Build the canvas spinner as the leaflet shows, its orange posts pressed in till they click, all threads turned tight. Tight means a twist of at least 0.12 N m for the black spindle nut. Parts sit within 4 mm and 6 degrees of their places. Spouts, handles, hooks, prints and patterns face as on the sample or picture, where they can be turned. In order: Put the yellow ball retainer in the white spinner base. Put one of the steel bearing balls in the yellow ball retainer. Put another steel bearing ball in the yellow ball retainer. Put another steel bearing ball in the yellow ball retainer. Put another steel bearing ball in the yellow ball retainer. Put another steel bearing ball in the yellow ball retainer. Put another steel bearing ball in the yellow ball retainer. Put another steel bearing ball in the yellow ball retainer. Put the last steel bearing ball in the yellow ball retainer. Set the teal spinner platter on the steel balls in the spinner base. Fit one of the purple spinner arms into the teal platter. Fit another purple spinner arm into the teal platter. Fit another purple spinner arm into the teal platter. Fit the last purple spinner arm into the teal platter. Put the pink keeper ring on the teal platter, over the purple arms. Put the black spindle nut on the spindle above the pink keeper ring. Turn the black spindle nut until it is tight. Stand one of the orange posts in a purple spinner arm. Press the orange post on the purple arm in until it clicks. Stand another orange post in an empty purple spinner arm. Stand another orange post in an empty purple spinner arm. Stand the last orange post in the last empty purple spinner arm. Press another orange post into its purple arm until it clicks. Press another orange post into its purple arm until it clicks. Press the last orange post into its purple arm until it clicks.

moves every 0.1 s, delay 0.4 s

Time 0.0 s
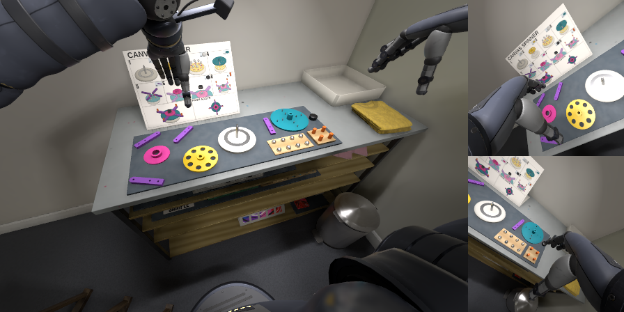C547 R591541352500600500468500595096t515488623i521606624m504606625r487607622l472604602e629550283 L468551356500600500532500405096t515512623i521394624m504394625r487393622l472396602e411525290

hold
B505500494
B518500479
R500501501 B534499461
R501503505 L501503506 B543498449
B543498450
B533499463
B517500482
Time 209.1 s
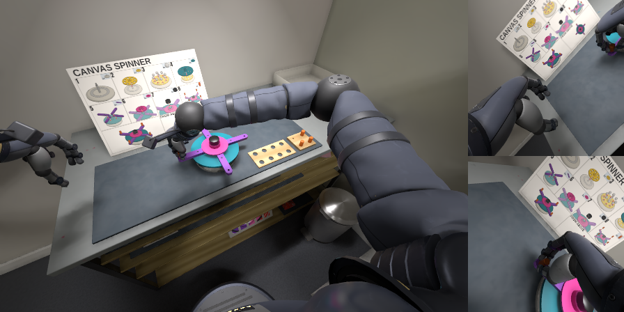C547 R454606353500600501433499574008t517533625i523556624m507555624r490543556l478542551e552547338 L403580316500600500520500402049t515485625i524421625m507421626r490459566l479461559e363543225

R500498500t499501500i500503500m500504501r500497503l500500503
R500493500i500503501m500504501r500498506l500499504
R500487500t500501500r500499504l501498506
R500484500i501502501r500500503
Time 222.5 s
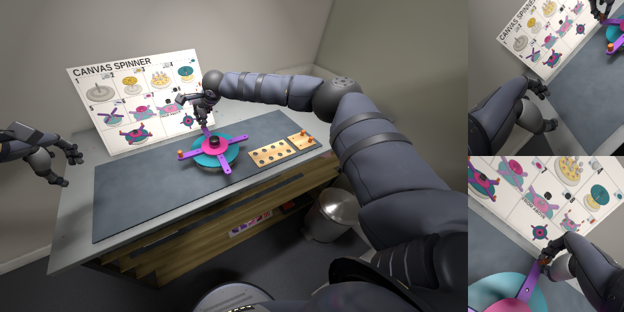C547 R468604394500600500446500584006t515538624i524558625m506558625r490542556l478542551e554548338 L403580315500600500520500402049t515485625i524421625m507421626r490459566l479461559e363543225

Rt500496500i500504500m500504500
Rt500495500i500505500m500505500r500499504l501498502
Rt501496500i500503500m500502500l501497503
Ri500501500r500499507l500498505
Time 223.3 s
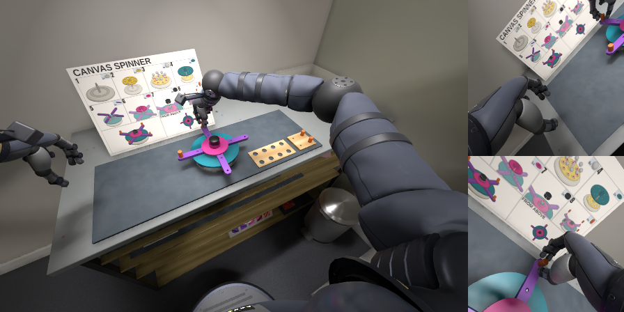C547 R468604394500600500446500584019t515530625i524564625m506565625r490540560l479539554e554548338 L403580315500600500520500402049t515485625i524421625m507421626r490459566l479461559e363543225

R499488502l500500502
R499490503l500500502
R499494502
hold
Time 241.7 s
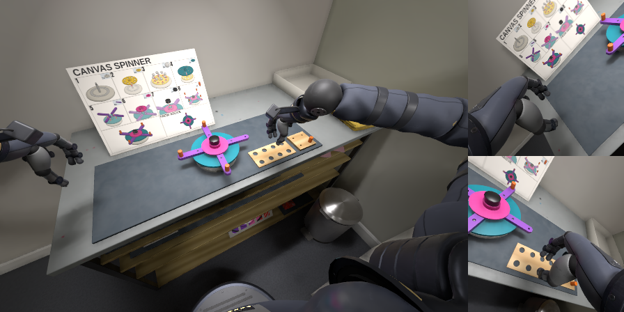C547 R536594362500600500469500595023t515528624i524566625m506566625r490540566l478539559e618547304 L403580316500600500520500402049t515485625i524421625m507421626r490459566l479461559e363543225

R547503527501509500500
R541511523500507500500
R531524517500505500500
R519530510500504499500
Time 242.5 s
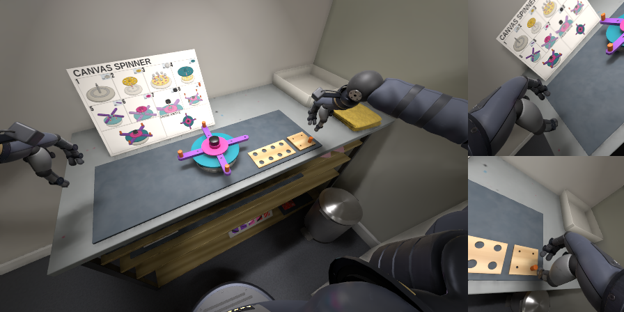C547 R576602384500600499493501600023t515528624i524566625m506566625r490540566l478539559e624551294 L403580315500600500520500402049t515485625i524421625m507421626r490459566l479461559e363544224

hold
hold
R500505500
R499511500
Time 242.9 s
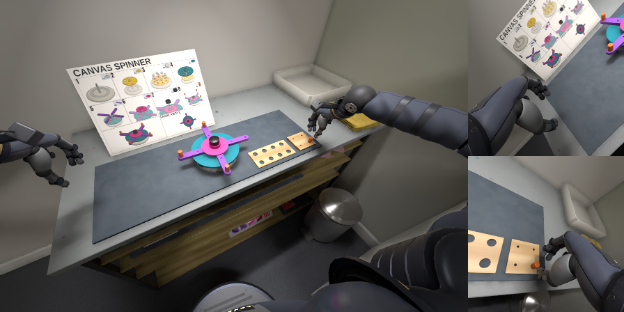C547 R577608385500600500494500600023t515528624i524566625m506566625r490540566l478539559e624551294 L403580315500600500520500402049t515485625i524421625m507421626r490459566l479461559e363544225

R499515500
R499515501
R500513501
R500510500
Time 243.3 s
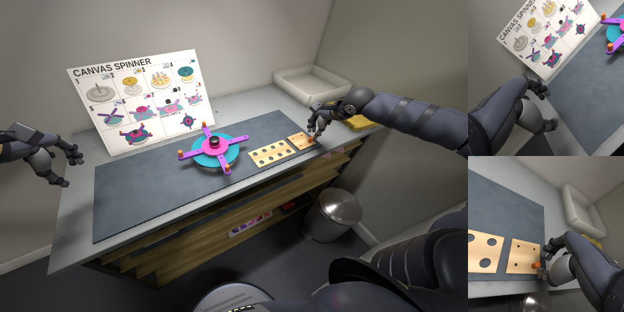C547 R577609385500600500493500600023t515528624i524566625m506566625r490540566l478539559e624551294 L403580316500600500520500402049t515485625i524421625m507421626r490459566l479461559e363543225

hold
R500501499
hold
R500500500t500504500i500495500m500496500
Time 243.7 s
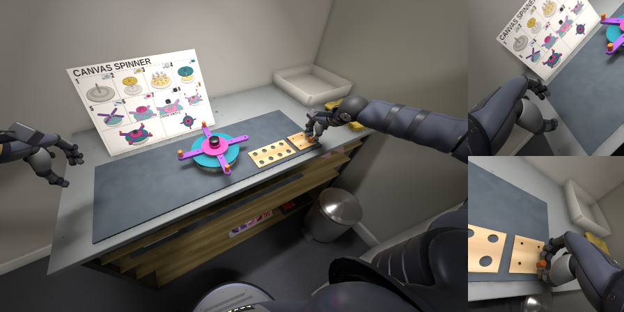C547 R577616385500600500493500600023t515528624i524566625m506566625r490540566l478539559e624552295 L403580315500600500520500402049t515485625i524421625m507421626r490459566l479461559e363543224

hold
Rt500504500i500495500m500496500
Rt500504500i500494500m500496500
Ri500495500m500496500
Rt500504500i500494500m500496500
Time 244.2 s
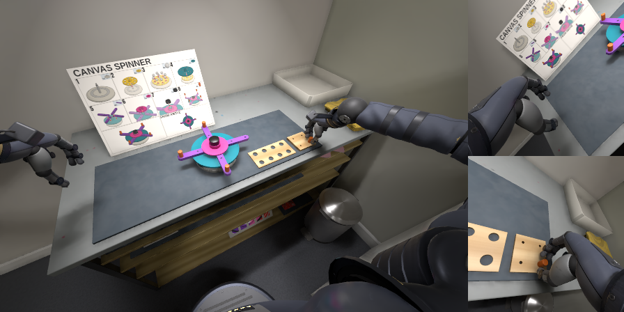C547 R577616385500600500493500600022t515529624i524565625m506565625r490540566l478539559e624552295 L403580316500600500520500402049t515485625i524421625m507421626r490459566l479461559e363544225

Rt500499500i499494500m500495500
Rt500501500i499498500m501500500
Rt501507498i499497498m500498499r500500499
Rt502515495i499495497m500496497r500500497l501500498
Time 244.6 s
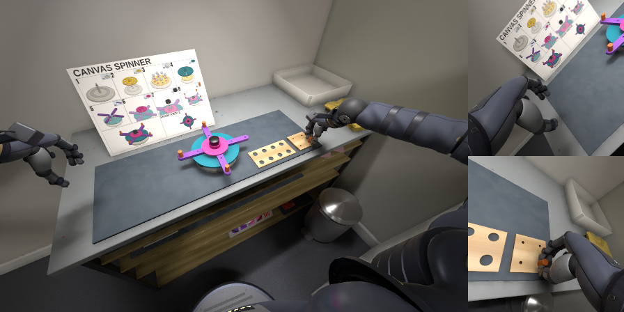C547 R577616385500600500493500600011t515534624i524558626m506560625r490540566l478539559e624552295 L403580315500600500520500402049t515485625i524421625m507421626r490459566l479461559e363543225

Rt502516495i499493497m499494497
Rr500500497l501501497
R500496500i498492497m499493497r500500497
R500489500l501500498
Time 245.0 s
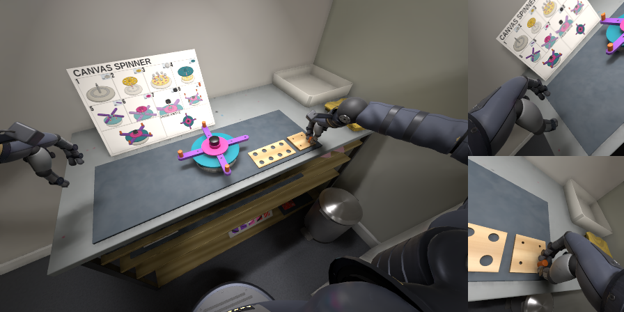C547 R577616385500600500493500600009t515533625i524556626m507558625r490540566l478539559e624552295 L403580315500600500520500402049t515485625i524421625m507421626r490459566l479461559e363543224

R499478500500499500500t501514495r500500497l500500498
R498468500500497500500
R490465499500495500500r500500497l500500498
R476466497500493500500t502515495i498492497m500493497r500501497l500501498e496491507 Le501500500
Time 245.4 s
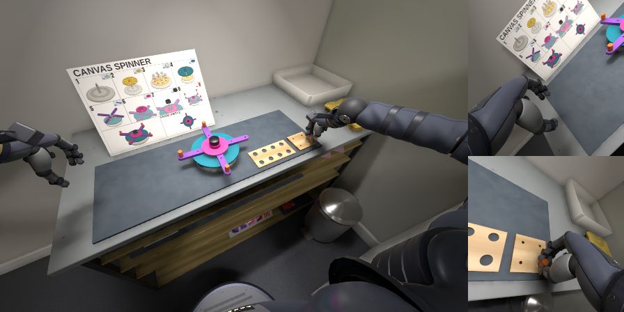C547 R577616385500600500493500600006t515536624i525556625m506558625r490540562l479540556e624552295 L403580315500600500520500402049t515485625i524421625m507421626r490459566l479461559e363544224

R462475496500492500500l500501498
R453487496500493500500l500501498
R448498496499494500500
R447500496500494500500r499501499l500501499
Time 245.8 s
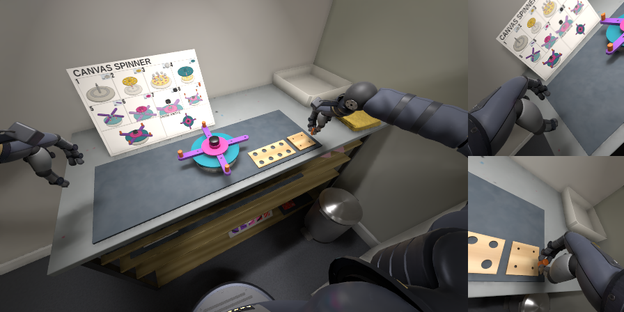C547 R575604385500600500489500599006t515536624i524555625m506558625r490540559l479540554e624551295 L403580316500600500520500402049t515485625i524421625m507421626r490459566l479461559e362544225

R448501495500493500500
R449500495500493500500
R448499495500494500500r500502499e474492527
R448500495500494500500e471491527
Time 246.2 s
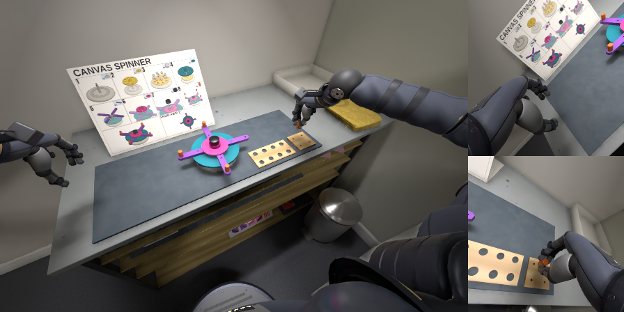C547 R553597383500600500478500597006t515536624i524555625m506558625r490541557l478541551e617547305 L403580315500600500520500402049t515485625i524421625m507421626r490459566l479461559e363543224

R450500496500494501500
R453500496500494501500
R463502496500495500500
R477506497500497500500
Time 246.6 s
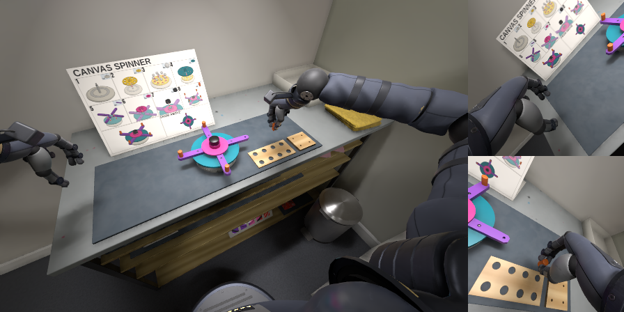C547 R533597381500600500469500595006t515536624i524555625m506558625r490542556l478542551e609545314 L403580316500600500520500402049t515485625i524421625m507421626r490459566l479461559e363543225

R489506499
R497503500
hold
hold
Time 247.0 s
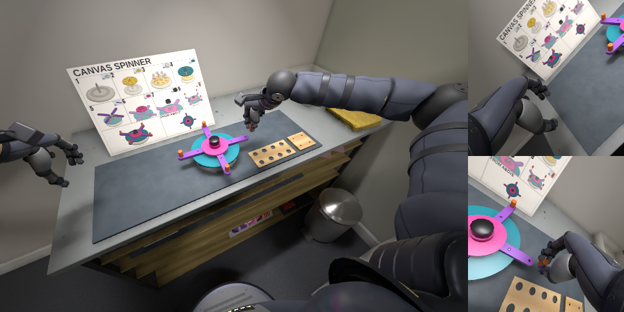C547 R513597379500600500461500592006t515536624i524555625m506558625r490543556l478542551e597544324 L403580315500600500520500402049t515485625i524421625m507421626r490459566l479461559e363543224

hold
R499504500
R498509500
R499510500
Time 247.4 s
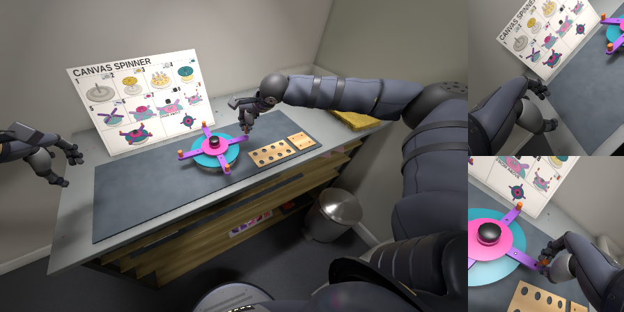C547 R510599379500600500460500592006t515536624i524555625m506558625r490543556l478542551e595545325 L403580316500600500520500402049t515485625i524421625m507421626r490459566l479461559e363543225

R500508500
R500506500
R500504500
R500503500
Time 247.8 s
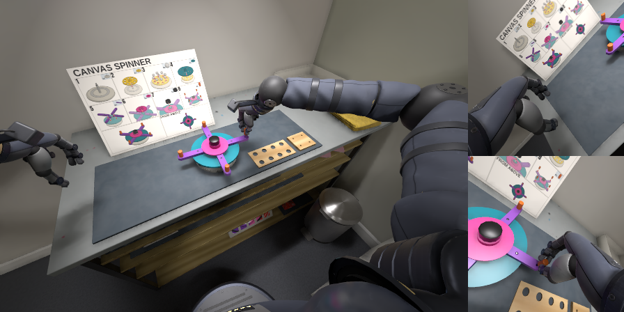C547 R510601379500600500460500592006t515536624i524555625m506558625r490543556l478542551e595545325 L403580315500600500520500402049t515485625i524421625m507421626r490459566l479461559e363543224

hold
R500500500
hold
hold
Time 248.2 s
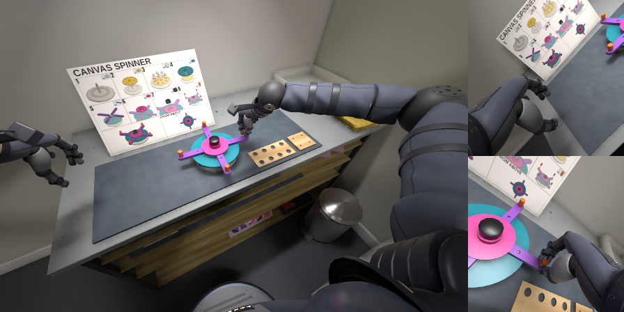C547 R510604379500600500460500592006t515536624i524555625m506558625r490543556l478542551e594547326 L403580315500600500520500402049t515485625i524421625m507421626r490459566l479461559e363543224

R499500501
R499500503e498496501
R498500504
R498499504
hold
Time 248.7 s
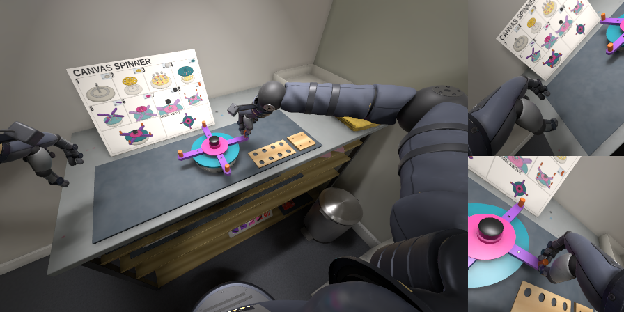C547 R510604379500600500460500592006t515536624i524555625m506558625r490543556l478542551e594547326 L403580315500600500520500402049t515485625i524421625m507421626r490459566l479461559e363543224

R500500501t502512496i498494497m500494497
Rt501504499i499498499m500498499
Rt500499500i500501500m500501500
Rt500498500i500502500m500502500
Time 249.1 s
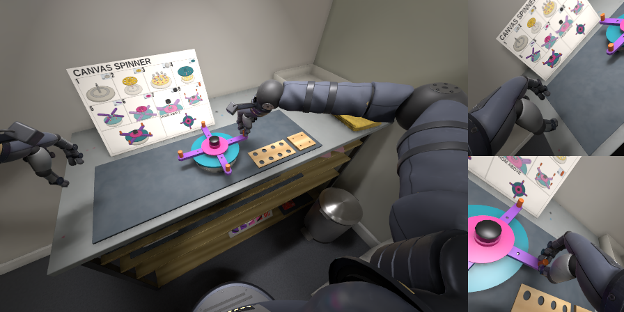C547 R509604381500600500460500592006t515536624i524555625m506558625r490543556l478542551e593546326 L403580315500600500520500402049t515485625i524421625m507421626r490459566l479461559e363543224

Rt500497500i500503500m500503500
Rt500496500i500504500m500504500
Rt500494500i500508500m500506500r500498504l501498503
Rt500496500m500504500l500499503
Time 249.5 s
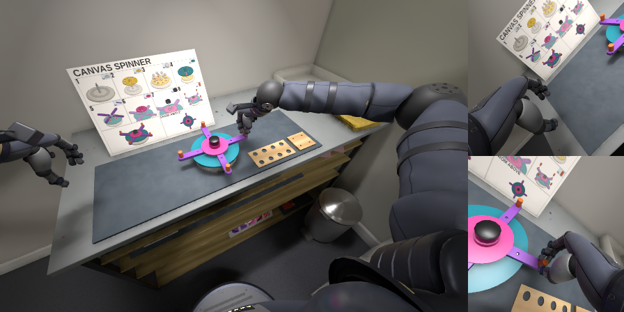C547 R509604381500600500460500592009t515534624i524557625m506559625r490543556l478542551e593546326 L403580315500600500520500402049t515485625i524421625m507421626r490459566l479461559e363543224

Ri500504500r500498507l500499504
Rr500500504l500499502
R500499500r500500503l501498504
R500493500r500500502
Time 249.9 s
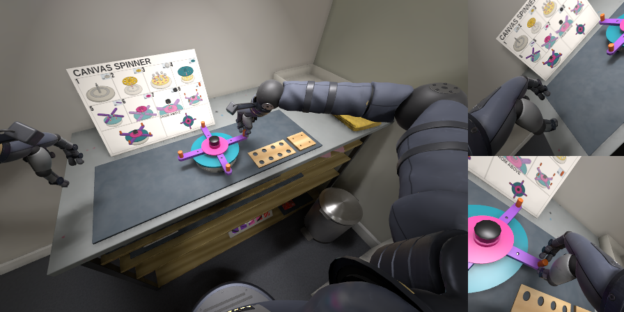C547 R509604381500600500460500592019t515529624i524563625m506564625r490542558l478541552e593546326 L403580315500600500520500402049t515485625i524421625m507421626r490459566l479461559e363543224

R500487500501500501500r500500502l501499504
R501486499505500504500r500500502l500500502
R503489498510500507500
R504492497513500510500r500499501
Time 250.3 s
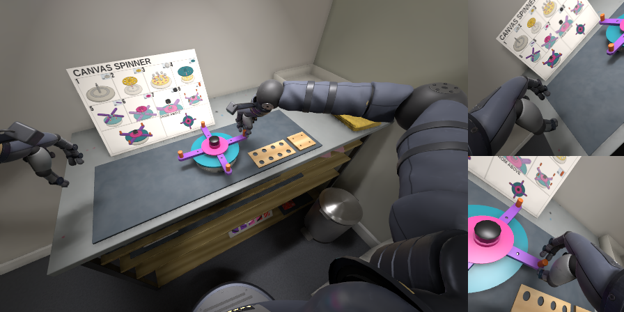C547 R509604381500600500460500592022t515528624i524565625m506565625r490541563l479539557e593546326 L403580315500600500520500402049t515485625i524421625m507421626r490459566l479461559e363543224

R504494497513500511500r500499501
R503496498512500510500
R502498498510499508500
R500499499506499505500
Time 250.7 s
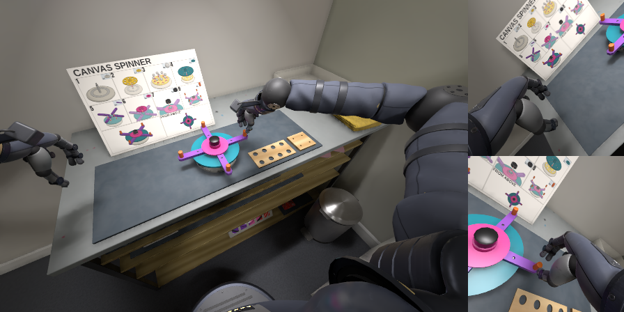C547 R510598381493599510461488591022t515528624i524565625m506565625r490541565l479539559e597546324 L403580316500600500520500402049t515485625i524421625m507421626r490459566l479461559e363543224

R500499500
hold
hold
Ri500501500
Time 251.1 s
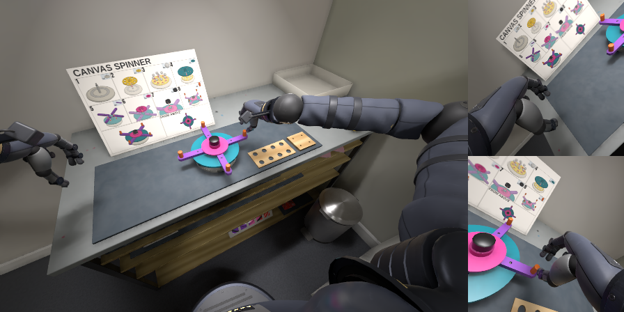C547 R510596381479594526463468587022t515528624i524565625m506565625r490540566l478539559e604550318 L403580316500600500520500402049t515485625i524421625m507421626r490459566l479461559e363543224

Rt515505500i500511501m500506502r500500501
Rt539524492i502539498m500522506r499500517l501498505
Rt550542477i503561485m500554500r496527549l497507529
Rt537556461i502560475m498575480r491578547l486542544
Rt505558455i500539476m498559477r493598518l479578525
Rt494537468i500520483r496576489l483576498
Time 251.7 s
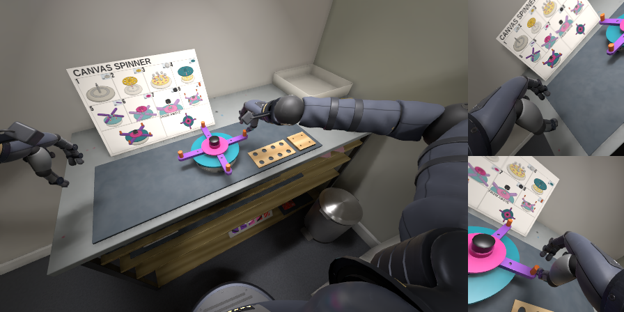C547 R510596381479594527464467587023t517529624i524567626m506566625r490540566l478539559e605551318 L403580315500600500520500402049t515485625i524421625m507421626r490459566l479461559e363543224

Rt488518486i499505496m499510491r500534482l495542486
Rt496500502i496490510m499498502r500510492l500509493
Rt495487510i491459526m499462518r501483510l500493505
Rt489473514i492428526m500413505r504430513l506462514
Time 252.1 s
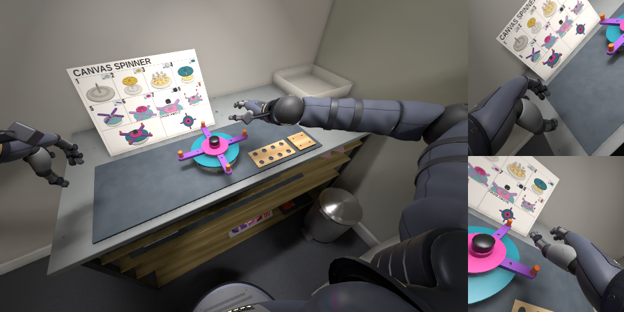C547 R510596381479594527464467587037t571585588i527634606m505639615r483606620l464574605e605551318 L403580315500600500520500402049t515485625i524421625m507421626r490459566l479461559e363543224

Rt478460509i495422514m502405470r507404480l515430494
Rt467454496m503436449r506423454l516432467
Rt475468494i500476497r504467452l507459457
Rt485481495i500491498l504489474
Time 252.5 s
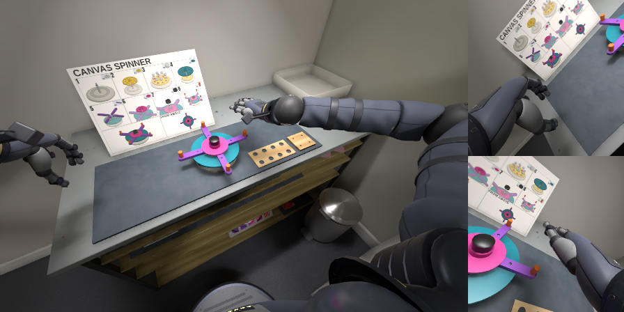C547 R510596381479594527463467587020t559599579i522628612m504639614r483637605l460615592e605551318 L403580315500600500520500402049t515485625i524421625m507421626r490459566l479461559e363543224

Rt494496498i500496499r500500492l504500493
R500501499t498498498i500497499r500500497l502501496
R501505498t498498499i500498499
R501509497
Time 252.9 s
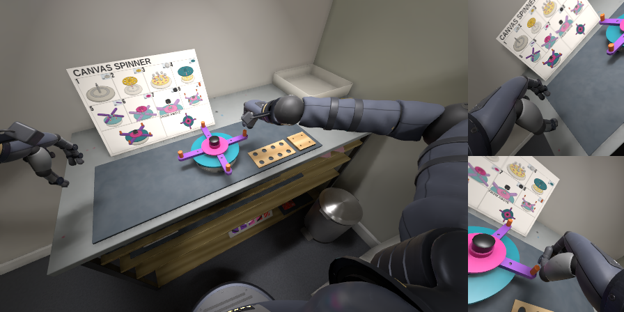C547 R510596381479594527463467587000t529551584i517552626m506544578r490540575l474539570e605551318 L403580315500600500520500402049t515485625i524421625m507421626r490459566l479461559e363543224

R501510498t499499500
R501510499t499500500
R501510500i500502501
R500509500i500502501
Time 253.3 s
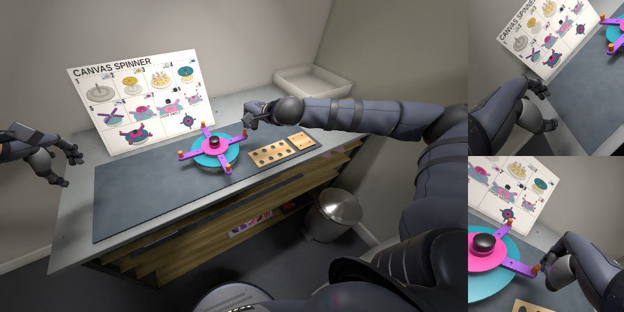C547 R510597380479594527463467587000t523545581i517548625m506544575r490540567l478539560e605551318 L403580315500600500520500402049t515485625i524421625m507421626r490459566l479461559e363543224

R500510499e499501501
R500514500i500502501e497502502
R500517500e497504502
R500520500
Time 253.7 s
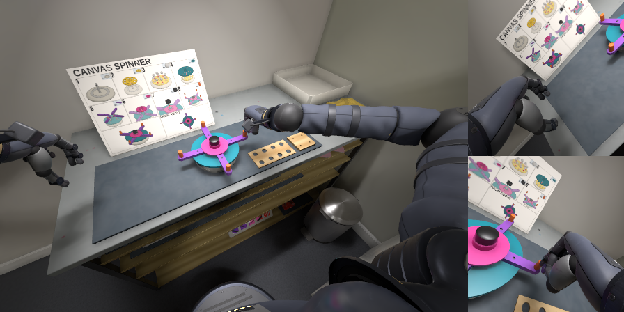C547 R510601380478594527463467587000t521544581i518546624m506544575r490540566l478539559e606553318 L403580316500600500520500402049t515485625i524421625m507421626r490459566l479461559e363543225

Ri499500500
Ri499500500
hold
R501519502i500498499
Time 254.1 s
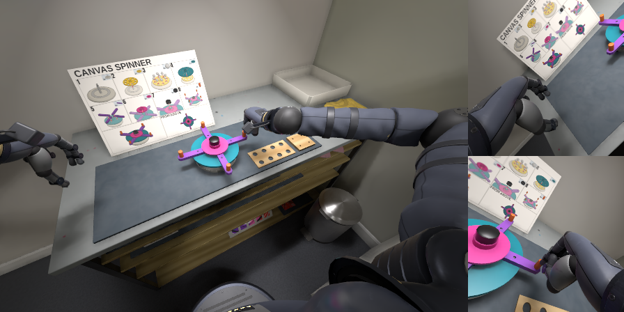C546 R510602380478593529464465586000t521544581i517548625m506544575r490540566l478539559e605553319 L403580316500600501520500402049t515485625i524421625m507421626r490459566l479461559e362544225

Ri500496499
hold
R501519501i500497499
R501514501i501495498
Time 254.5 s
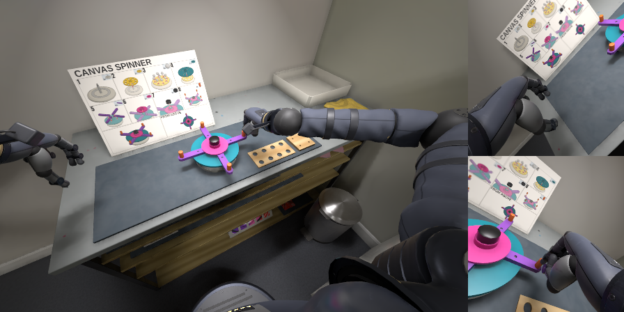C546 R510602380477593529464464586000t521544581i517551626m506544575r490540566l478539559e606554319 L403580316500600501520500402049t515485625i524421625m507421626r490459566l479461559e363544226

R501508502497499498500i501494498
R501502502497498498500i501495498
R501496501498498499500i500496499
R500488500499498500500i500497499
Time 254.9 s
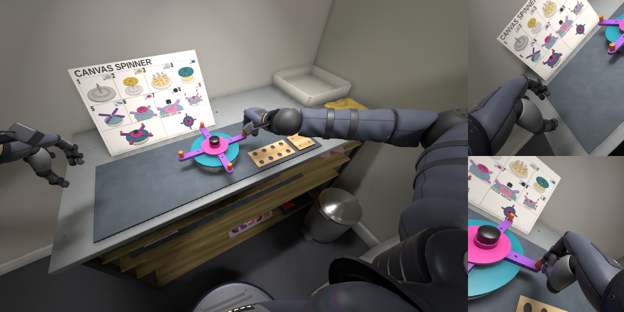C546 R510602380477593529464464586000t521544581i516552626m506544575r490540566l478539559e606554319 L403580316500600501520500402049t515485625i524421625m507421626r490459566l479461559e363544226

R496481501499497500500i500497499
R482484506500497499500i500499500
R467490511500497500500i500501501e473492521
R456496514500498500500
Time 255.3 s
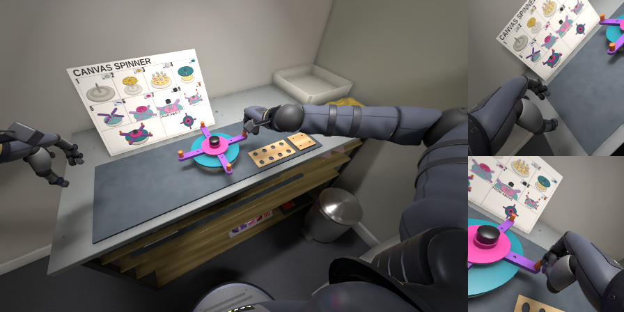C547 R510600380478594527461466586000t521544581i517548624m506544575r490540566l478539559e606552317 L403580315500600500520500402049t515485625i524421625m507421626r490459566l479461559e363543224

R452499516500498500500
R451501516500498500500
R452500515500498500500
R455500514501498500500e457498517
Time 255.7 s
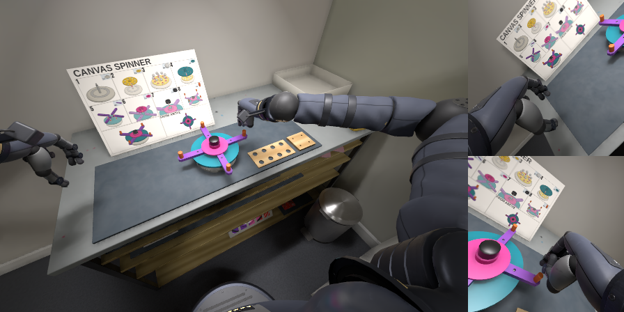C547 R503595382477594525458467584000t521544581i517547624m506544575r490540566l478539559e600549322 L403580316500600500520500402049t515485625i524421625m507421626r490459566l479461559e362543225

R459501513501498500500
R471504510
R484507505500499501500
R494505502
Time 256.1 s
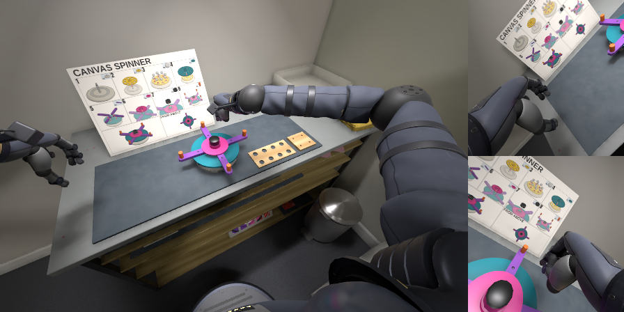C547 R482595389476594524455468583000t521544581i518547624m506544575r490540566l478539559e582549332 L403580315500600500520500402049t515485625i524421625m507421626r490459566l479461559e363543225

hold
hold
hold
R502505500
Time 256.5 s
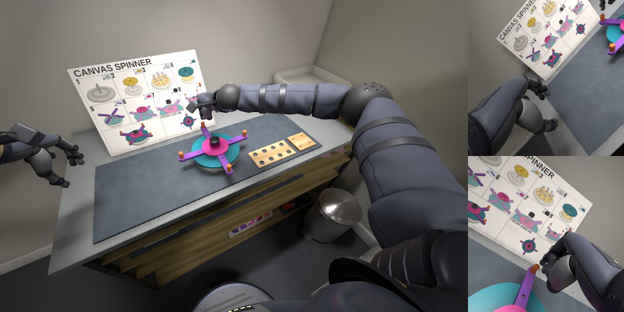C547 R469597393475594523453467582000t521544581i518547624m506544575r490540566l478539559e569551336 L403581315500600500520500402049t515485625i524421625m507421626r490459566l479461559e363544224

R504510500
R503512500
R501511500
R500509500
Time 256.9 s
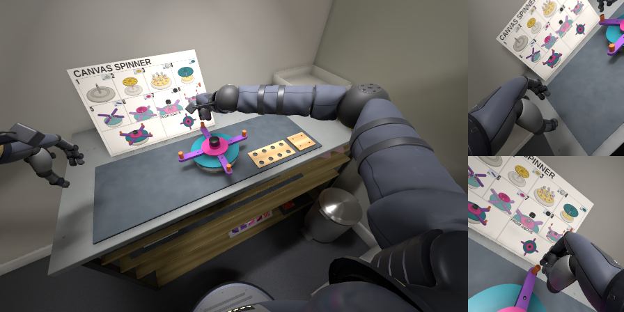C547 R468597393475594524453467582000t521544581i518547624m506544575r490540566l478539559e569551336 L403581316500600500520500402049t515485625i524421625m507421626r490459566l479461559e363544224

R500510499i500498500
R500514499
R501517500i500499500
R501520501
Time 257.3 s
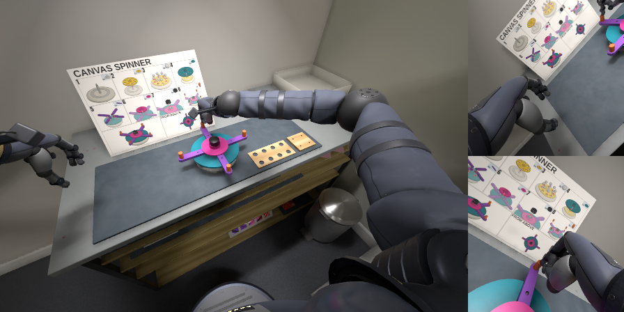C547 R469602393475594524453467582000t521544581i517548624m506544575r490540566l478539559e569554336 L403581316500600500520500402049t515485625i524421625m507421626r490459566l479461559e363544224

R501523501i499500500e496505501
R501523501i500498499e496504501
Re498507500
hold
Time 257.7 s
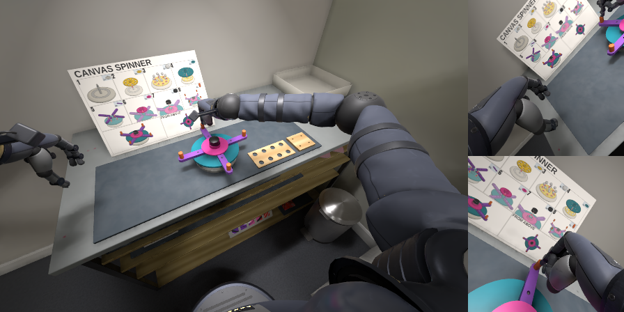C546 R469603394474593525453465581000t521544581i517549625m506544575r490540566l478539559e569556337 L403580316500600500520500402049t515485625i524421625m507421626r490459566l479461559e362544225

hold
hold
Ri501492498
R502520501497500497500i501491498 L500501504500501500500t500496500i500504500m500505500
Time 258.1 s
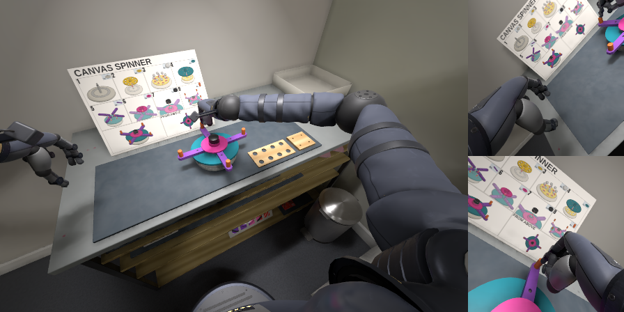C546 R469603394473593526454464581000t521544581i516553626m506544575r490540566l478539559e569555337 L403580316500600501520501402049t515485625i524421625m507421626r490459566l479461559e362543226

R502518501497497497500i501491497 L506502508500505500500t500488500i500512500m500513500
R502516502497494497500i502490497 L512504513499509500500t500488500i500512500
R502516502497493497500i501492497 L517505518499513500500t500496499i499502499m500502499
R502516502498493498500i501494498 L520506521500515500500t501491498i499504499m500504498r500500498l500500499
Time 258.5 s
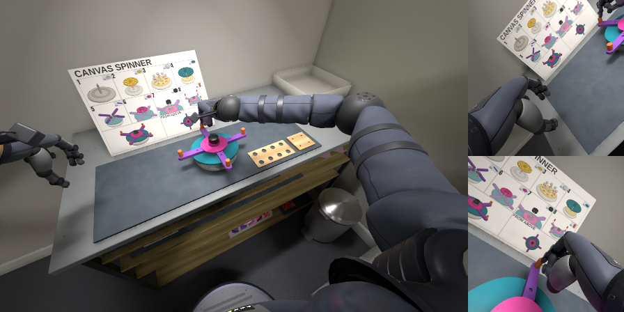C546 R469603394473593526454464581000t521544581i516555626m506544575r490540566l478539559e569555337 L403580316500600501520500402049t515485625i524421625m507421626r490459566l479461559e362544226

R503515501498492498500i501492497 L522506521500517500500t500499500i500502500m500502500r500501500l500500501
R503513501498492498500 L523506520500517500500t500492499i500506500m500507499r500500499l500500499
R502511501498492498500 L523506521500517499500t501489497i499507499m499507498r500500497l500500498
R502510501498492498500 L523505521500517499500t500501500i500501500m500499500r500500501l500500501
